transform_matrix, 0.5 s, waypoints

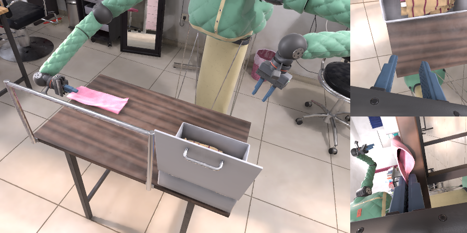R 750 -406 765, -28 96 -7, 2 -7 -100, 3. L 494 438 1071, 15 -14 -98, -9 -99 13, 36. Camera 1330 587 1653, -62 -38 -69, -60 80 10
right matrix: 0.960 0.019 -0.280 0.750 0.281 -0.065 0.958 -0.406 0.000 -0.998 -0.068 0.765; gripper: 0.003
left matrix: 0.985 -0.086 0.148 0.494 -0.065 -0.988 -0.143 0.438 0.159 0.131 -0.979 1.071; gripper: 0.036

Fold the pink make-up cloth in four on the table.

right matrix: 0.959 0.058 -0.276 0.751 0.282 -0.187 0.941 -0.412 0.003 -0.981 -0.196 0.773; gripper: 0.005
left matrix: 0.985 -0.086 0.149 0.493 -0.065 -0.988 -0.143 0.438 0.159 0.131 -0.978 1.071
